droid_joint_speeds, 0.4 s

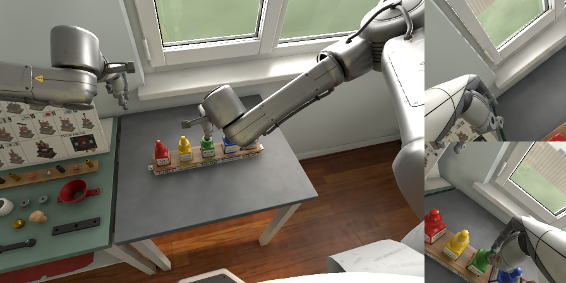R joints 85 51 -108 129 31 -71 115, 572 -103 143, 0 0 -100, 100 0 0, 2, tips 16 37 134, 17 62 136, 7 49 67, -12 47 60. L joints 94 57 -100 120 51 -61 95, 658 123 251, -1 -1 -100, -100 5 1, 13, tips 15 -30 134, 16 -71 135, 7 -47 80, -11 -43 71. Torso joints 714. Base. Head -13 51. Camera 130 -17 657, 61 -14 -78, -23 -97 0

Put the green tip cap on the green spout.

[-0.01, -0.01, 0.00, -0.01, 0.00, 0.00, 0.00, 0.99, 0.000, 0.000, 0.000, 0.000, 0.000, 0.000, 0.000, 0.000, 0.000, 0.000, 0.000, 0.000, 0.00, 0.00, 0.00, 0.00, 0.00, 0.00, 0.00, 0.88, 0.000, 0.000, 0.000, 0.000, 0.000, 0.000, 0.000, 0.000, 0.000, 0.000, 0.000, 0.000, 0.000, 0.000, 0.000, 0.000, 0.00, 0.00]
